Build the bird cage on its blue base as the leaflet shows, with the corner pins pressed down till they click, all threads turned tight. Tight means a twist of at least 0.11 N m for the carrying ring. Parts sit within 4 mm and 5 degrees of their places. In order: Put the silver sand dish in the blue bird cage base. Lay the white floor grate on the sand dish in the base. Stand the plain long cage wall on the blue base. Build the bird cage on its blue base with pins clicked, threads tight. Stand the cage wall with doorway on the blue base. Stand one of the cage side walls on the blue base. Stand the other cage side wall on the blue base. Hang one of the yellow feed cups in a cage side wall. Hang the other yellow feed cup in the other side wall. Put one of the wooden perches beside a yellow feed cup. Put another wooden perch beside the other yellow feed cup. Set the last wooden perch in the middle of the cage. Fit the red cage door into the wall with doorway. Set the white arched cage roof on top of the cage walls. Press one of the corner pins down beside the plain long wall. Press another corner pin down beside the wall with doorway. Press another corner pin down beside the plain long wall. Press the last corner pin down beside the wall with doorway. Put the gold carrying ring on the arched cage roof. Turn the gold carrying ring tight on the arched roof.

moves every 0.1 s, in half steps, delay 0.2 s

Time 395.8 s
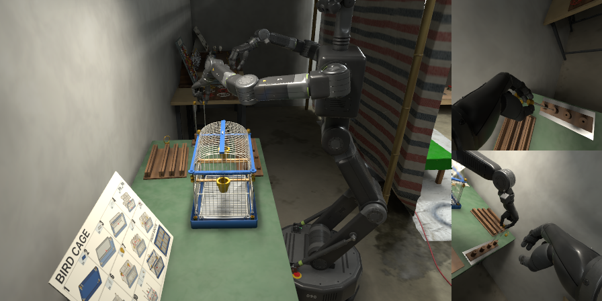C526 R511592697469594484416465458017t515531624i524563625m507563625r490541565l479539560e617577734 L467627656499600500572501430009t515468624i524445626m507444625r490460565l479461559e520588568

Lt502487496r500500497
Li498508497r500500497l500500498
Li498509497r500500497l500500498
L501492496t503487496l500500498
L501478496i498509496r500499497l500499498
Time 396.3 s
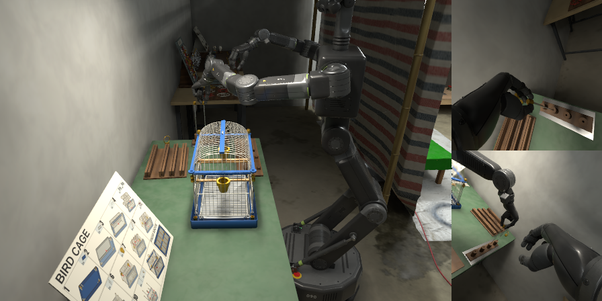C526 R511592697469594484416465458017t515531624i524563625m507563625r490541565l479539560e617577734 L467627656499600500572501430007t514467624i524445626m506444625r490460560l479461555e520588568

L503454497l500499498
L503430497
L503410497t503486495i497509496m500505497r499499499l500499499e497440507
L503400499i497510496l500499499e499424513
L503394497t503485495r500499499e504412512
